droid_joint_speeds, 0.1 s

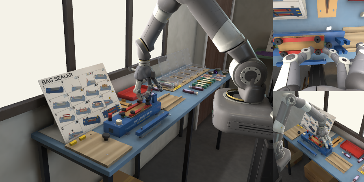R joints -5 35 -36 111 13 49 54, 521 -218 103, -1 -5 -100, -38 -92 5, 26, tips 0 -26 176, 30 119 161, 0 24 178, -30 119 162. Torso joints 770. Base. Camera 195 1032 595, 27 -90 -34, -96 -29 3

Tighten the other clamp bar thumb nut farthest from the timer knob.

[-0.30, 0.04, -0.41, 0.18, 0.34, 0.12, 1.17, 0.82, 0.000, 0.000, 0.000, 0.000, 0.018, -0.016, 0.000, 0.000, 0.000, 0.000, 0.000, 0.000, 0.000, 0.000, 0.000, 0.00]
